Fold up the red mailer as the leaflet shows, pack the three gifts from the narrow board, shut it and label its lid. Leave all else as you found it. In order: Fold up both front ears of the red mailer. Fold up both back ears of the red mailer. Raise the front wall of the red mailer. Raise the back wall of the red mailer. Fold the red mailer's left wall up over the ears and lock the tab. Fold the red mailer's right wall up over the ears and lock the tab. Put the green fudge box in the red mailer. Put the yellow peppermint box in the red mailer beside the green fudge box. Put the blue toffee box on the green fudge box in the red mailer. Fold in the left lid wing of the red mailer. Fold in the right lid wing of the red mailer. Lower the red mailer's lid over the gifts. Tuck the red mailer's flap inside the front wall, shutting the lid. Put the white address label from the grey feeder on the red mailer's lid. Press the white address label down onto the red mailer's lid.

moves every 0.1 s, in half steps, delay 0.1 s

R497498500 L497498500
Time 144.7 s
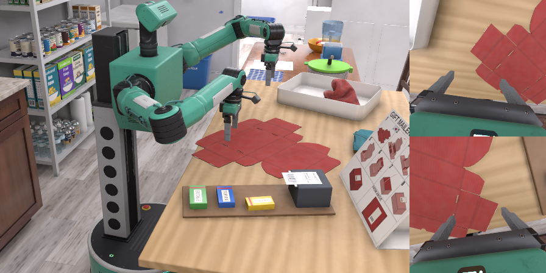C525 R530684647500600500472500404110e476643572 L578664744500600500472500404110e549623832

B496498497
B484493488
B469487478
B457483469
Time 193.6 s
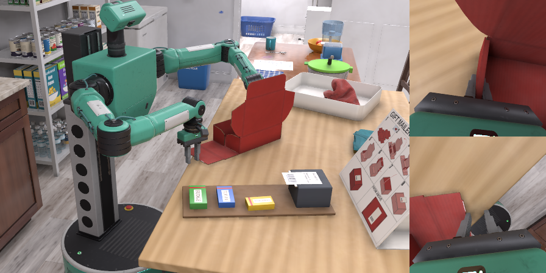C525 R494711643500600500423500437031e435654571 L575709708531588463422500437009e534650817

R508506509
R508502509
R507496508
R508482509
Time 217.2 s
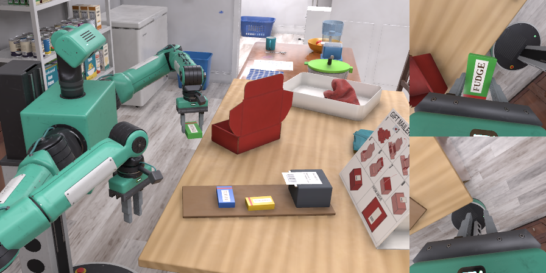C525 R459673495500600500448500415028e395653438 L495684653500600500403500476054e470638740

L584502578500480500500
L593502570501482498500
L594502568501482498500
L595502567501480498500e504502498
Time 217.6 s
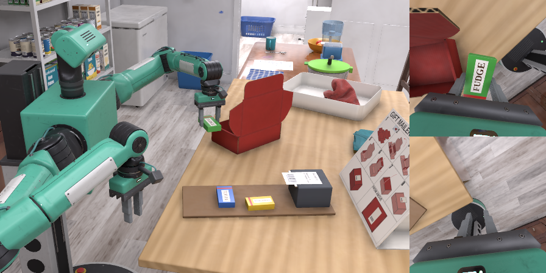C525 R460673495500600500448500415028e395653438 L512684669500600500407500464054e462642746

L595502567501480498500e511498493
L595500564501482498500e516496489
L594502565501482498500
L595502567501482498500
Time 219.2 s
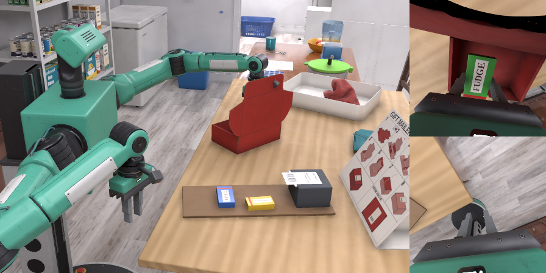C525 R460673495500600500448500415028e395653438 L557686699500600500422500437054e473643738

hold
L498524496498500499500e499506502
L496552495e502512501
L497566498
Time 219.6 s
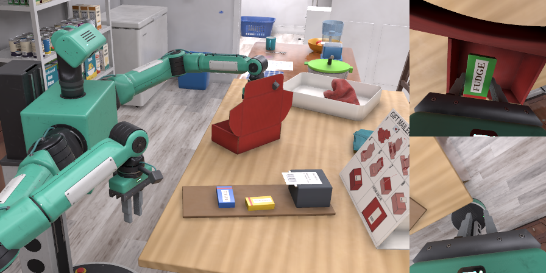C525 R460673495500600500448500415028e395653438 L557690698500600500422500437054e473643738

L498564499
L497562500
L497560500
L497544500
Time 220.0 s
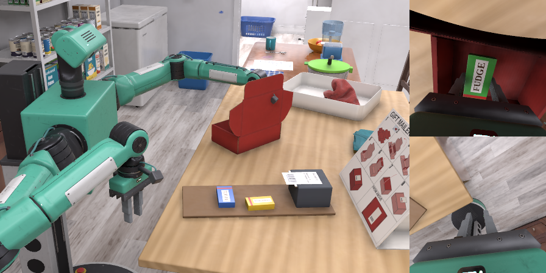C525 R460673495500600500448500415028e395653438 L557704698500600500422500437054e473648739

L497526500
L498514499
L498512499500500500511
L498508499
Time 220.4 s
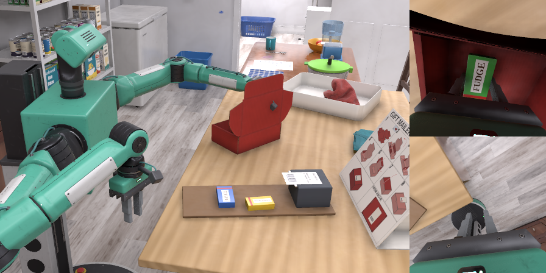C525 R460673495500600500448500415028e395653438 L557710698500600500422500437054e473651739

hold
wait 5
L496496502
hold
hold
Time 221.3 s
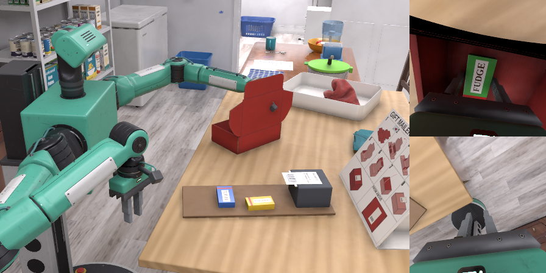C525 R460674495500600500448500415028e395653438 L557710698500600500422500437065e473651739

hold
L500454500e504478495
L498408499
L494384498
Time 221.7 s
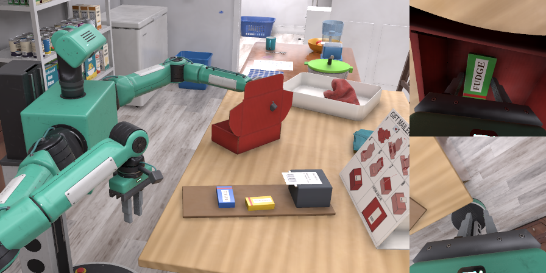C525 R460674496500600500448500415028e395653438 L557708698500600500422500437065e473650739

L486388495500498500500
L474394488500496500500
L459400481500494500500e486462505
L443408476500490500500
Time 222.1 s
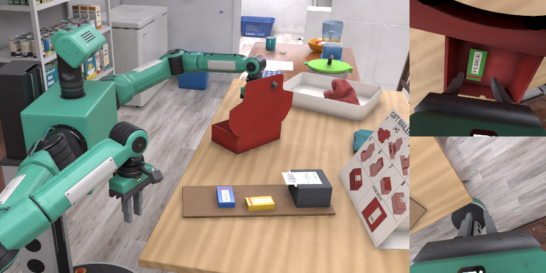C525 R460674495500600500448500415028e395653438 L554684697501600500423500436065e472642739

L431416469502488501500
L426424465500488503500
L424428461499488502500
L425432457499486502500
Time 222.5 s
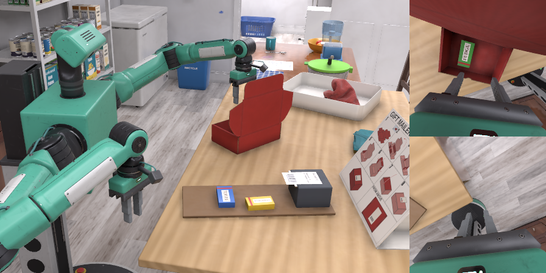C525 R460674495500600500448500415028e395652438 L541666691501600500428501430065e467636742

L425434449499484502500e492470497
L435444434499480502500e501464488
L445456417500478500500e514456475
L465472402499476502500e528450461
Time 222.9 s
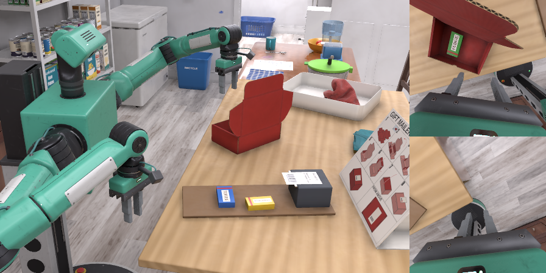C525 R460673495500600500448500415028e395652438 L526653680501600500437500422065e465630742

L478486394499476502500e537448450
L488496389499476502500
L492500390500476500500
L494500391500476500500
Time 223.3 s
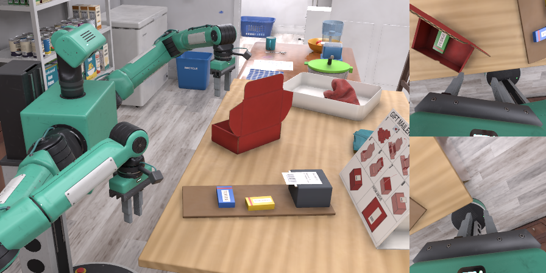C525 R460674495500600500448500415028e395653438 L521649658500600500451500413065e472620732

L494500391497476500500e547466427
L494502391497476500500
L494502391498474499500
L494502391500476500500
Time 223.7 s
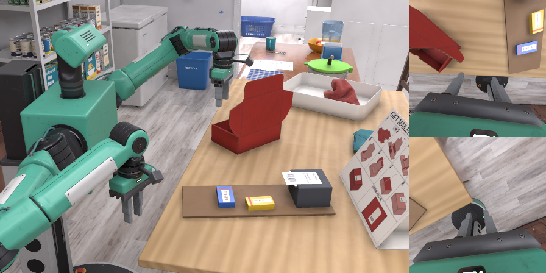C525 R460674495500600500448500415028e395653438 L520650635500600500468500405065e482613717

L496502391500476500500e537472410
L502508393498476499500e534476407
L510516396498478499503e532486406
L524530404498480499500e534500407
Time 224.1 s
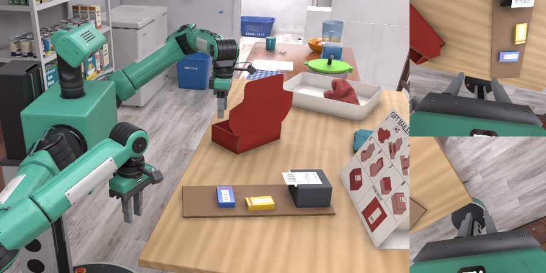C525 R460674495500600500448500415028e395652438 L520651611500600501486501401065e489608698

L537540410498482499500e533510409
L548550418498486499500e534522415
L555556429498488499500e531530418
L559560434498488499500e529536421
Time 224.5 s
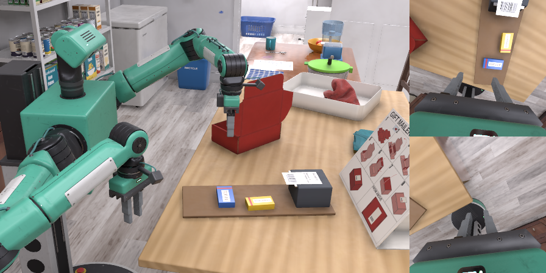C525 R460674495500600500448500415028e395652438 L527659591500600501499501400068e496609679

L560560435498488499500e525542418
L560562435498490499500e524546414
L560564435498490499500e518548412
L559568440500490497500
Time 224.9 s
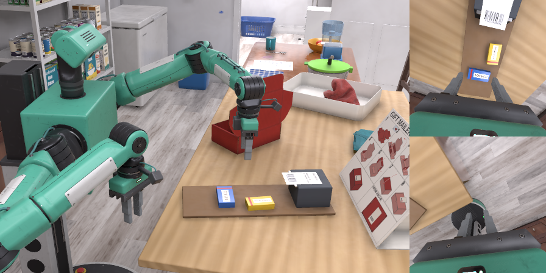C525 R460674495500600500448500415028e395653438 L539671576499600500507501400068e501617661

L553574445500492497500
L535586464498494499500
L521592483e511554470
L510562497
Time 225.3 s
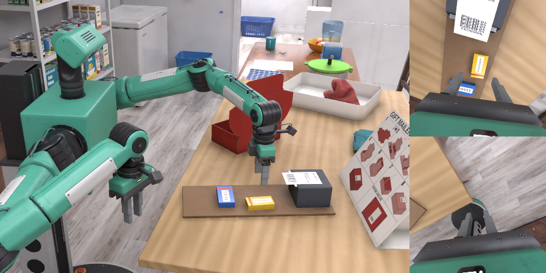C525 R460674495500600500448500415028e395653438 L550687564499600501514501401068e504628646

L503522502500500497500
hold
hold
hold
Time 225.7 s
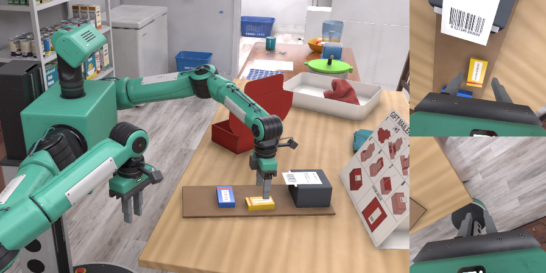C525 R460674495500600500448500415028e395652438 L551696564500600500514500401068e505632644

hold
L499498504
L498498506
hold
L499498504
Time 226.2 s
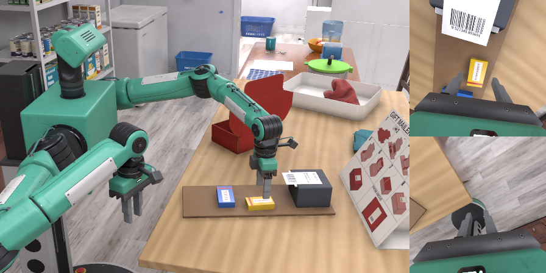C525 R460674495500600500448500415028e395652438 L551696564500600500514500401068e505632645

hold
hold
L492522504
L488544506
L489548504499500502500
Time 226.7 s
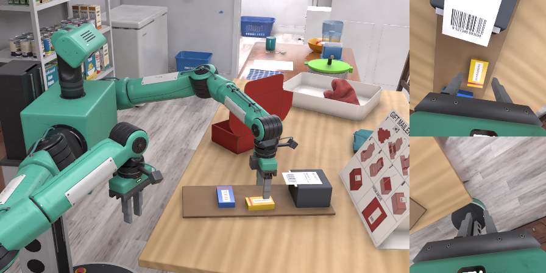C525 R460674495500600500448500415028e395652438 L551697564500600500514500401068e505633645

L496536502
L497530500
L497526500
L498518503
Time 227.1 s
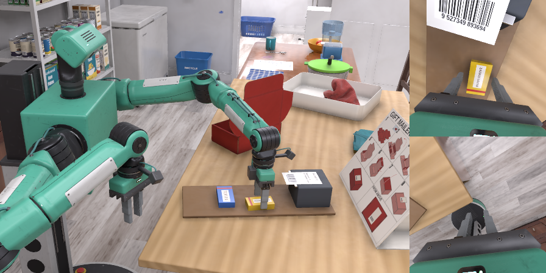C525 R460674495500600500448500415028e395652438 L550706565500600500514500401068e506638646

hold
hold
L497496500500500500460
L497496500500500500460
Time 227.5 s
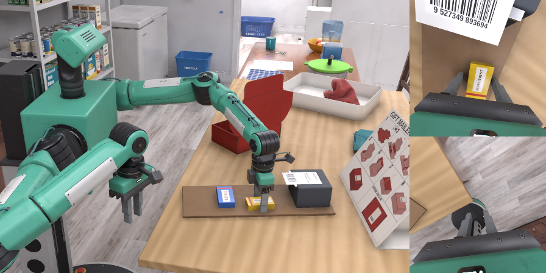C525 R460674495500600500448500415028e395652438 L550709565500600500514500401068e506639646

L499498502500500500460
L498498503500500500490
L498498503500500500490
L498498503500500500490
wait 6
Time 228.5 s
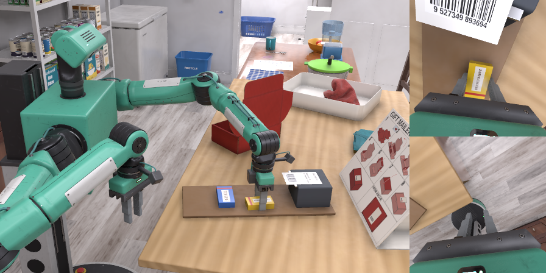C525 R460674495500600500448500415028e395652438 L550709565499600500514500401047e506639646

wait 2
L497452500e494476495
L496408505e488448499
L489386514498504499500
L481396531500506500500
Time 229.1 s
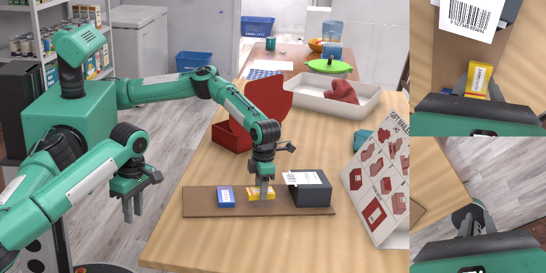C525 R460674495500600500448500415028e395652438 L550697565500600500514500401047e505633646

L470414555500512500500
L458434576500516500500
L452452592500518500500e489462598
L448464596500518503500e485468597
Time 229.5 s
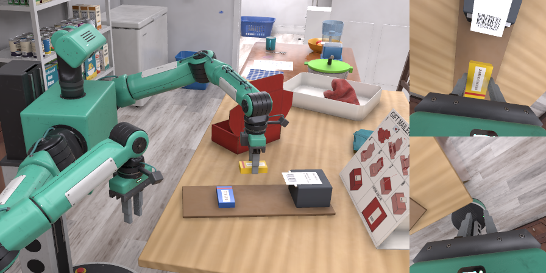C525 R460674495500600500448500415028e395652438 L543680577501600500505500400047e504623659

L445470597500520503500
L444472598502520501500
L445472599502520501500
L447472598500520503500e468490597
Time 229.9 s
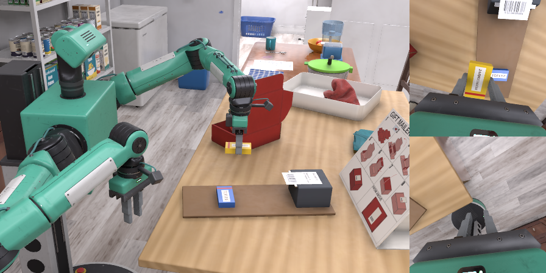C525 R460674495500600500448500415028e395653438 L532674597501600500490500400047e499617682

L447472598500520503500
L445472597500520500500
L444472598500520500500
L445470599502520501500e448504589
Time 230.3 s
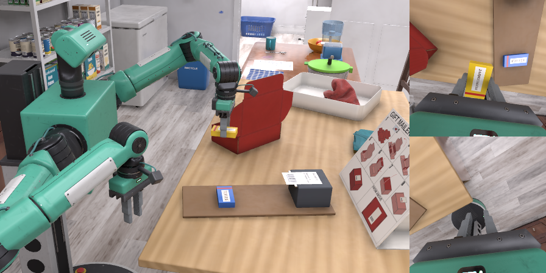C525 R460674495500600500448500415028e395652438 L521668617501600500476500403047e492616703

L447472598502520501500e444504585
L447472598502520501500e441510586
L447472598500520503500e438516583
L447472598500520503500
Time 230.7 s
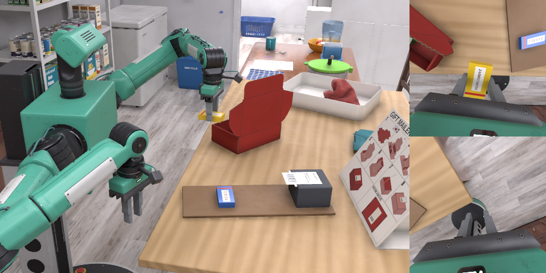C525 R460674495500600500448500415028e395653438 L510662637501600500462500407047e480617722

L447472598502520501500
L447472598500520500500
L456480602500522500500
L473490603502524501500
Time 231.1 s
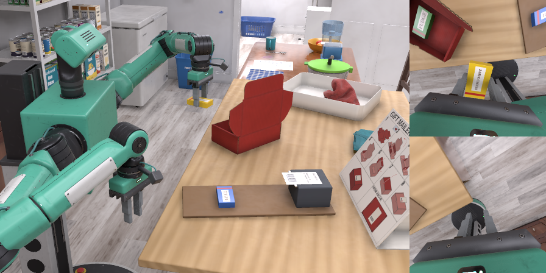C525 R460674495500600500448500415028e395653438 L500657658501600499449500414047e465623739

L512512593502524501500e450538542
L549534576502522501500
L575550553502518501500
L587558538500514500500
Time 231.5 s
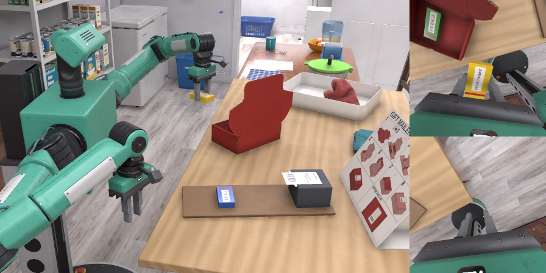C525 R460673495500600500448500415028e395652438 L504661675500600500436500423047e454631749

L591560530501514498500
L592560528501514498500
L590558527500514497500e535510481
L590560527500514497500e537508478
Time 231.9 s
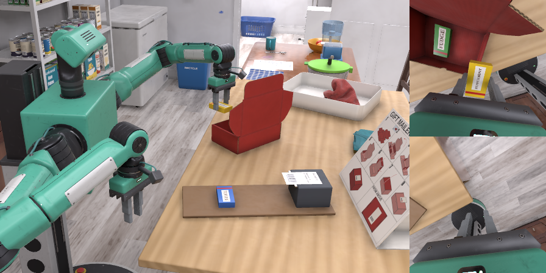C525 R460674495500600500448500415028e395652438 L523673682499600500428499430047e459636747

L592560528501512498500e538508477
L586556526501512498500
L555536517
hold
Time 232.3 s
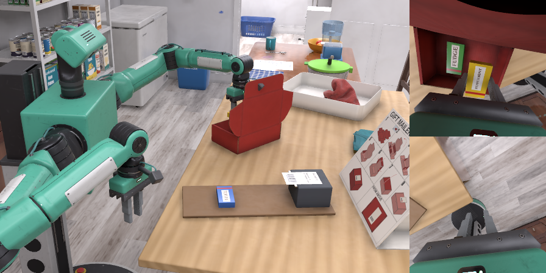C525 R460674495500600500448500415028e395653438 L542685687499600500422499437047e467638742

hold
hold
hold
hold
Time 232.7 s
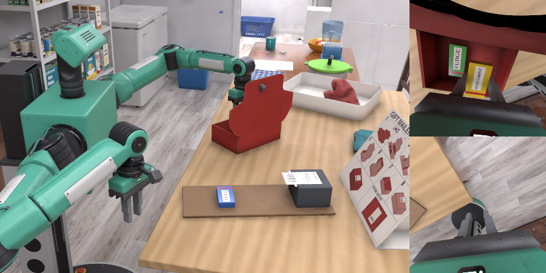C525 R459673495500600500448500415028e395653438 L542686687500600500422500437047e467638742

L501500498
hold
L500498497
hold
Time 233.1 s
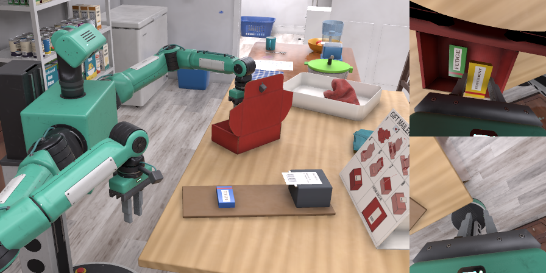C525 R460674495500600500448500415028e395653438 L543686687500600500422500437047e468638742

hold
hold
L498526503500502500500
L496552505
L496566505
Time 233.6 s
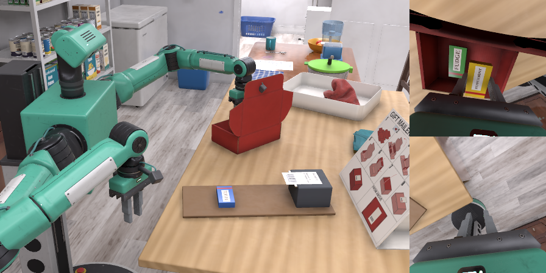C525 R460673495500600500448500415028e395653438 L543688687500600500422500438047e468639742

L496564502498500499500
L497564500
L497560500e502516501
L497544500
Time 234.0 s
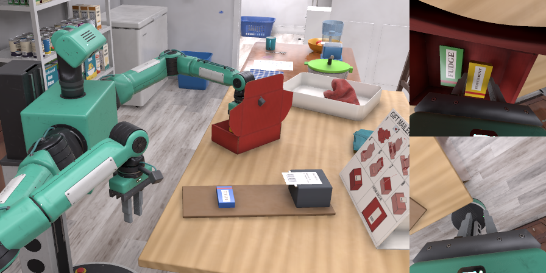C525 R460673495500600500448500415028e395653438 L543702687500600500422500438047e468644743

L497526500
L497516500
L500514500500500500511
L500508500
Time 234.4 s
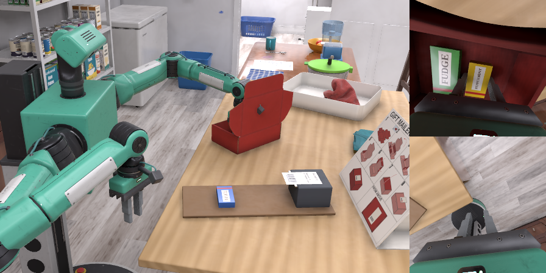C525 R460674495500600500448500415028e395652438 L542709687500600500422500438047e468646743

hold
hold
hold
hold
L497498500
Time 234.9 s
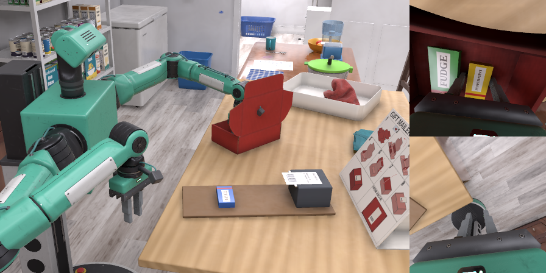C525 R460674495500600500448500415028e395652438 L543711687500600500422500438058e468647743

L497490500
L497454500
L497412500
R497498500 L494390498e498462496
L488388496500502500500e495458496
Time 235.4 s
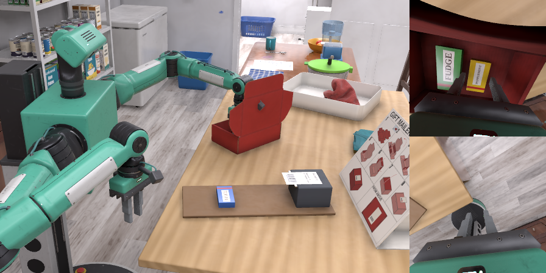C525 R460673495500600500448500415028e395652438 L543702687500600500422500438058e468644743

L474394488500504500500
L458402480500504500500
L440410473500506500500
L429420468500508500503
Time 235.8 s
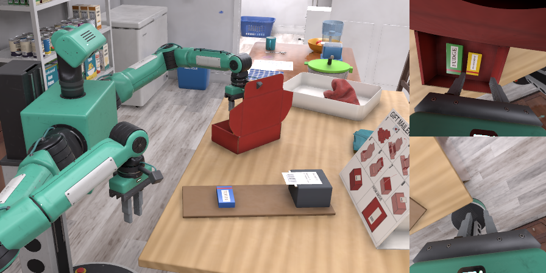C525 R460674495500600500448500415028e395652438 L538680685500600500420500439058e466637743

L421428464502510501500
L418432462502510501500e485474503
L418434459499510502500e488472499
L420438453499510502500e494470495
